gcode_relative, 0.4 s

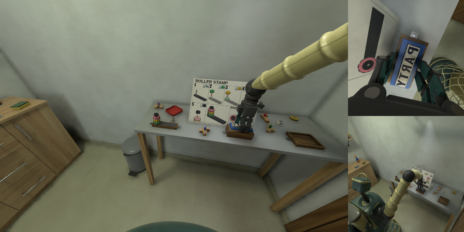R 685 -357 875, 0 -4 -100, -99 11 0, 60. Camera 138 5 1317, 81 5 -58, 6 -100 0

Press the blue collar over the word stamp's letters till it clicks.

G91 G1 X0.0 Y-1.1 Z1.2 A1.7 B-0.2 C0.1 S59.5
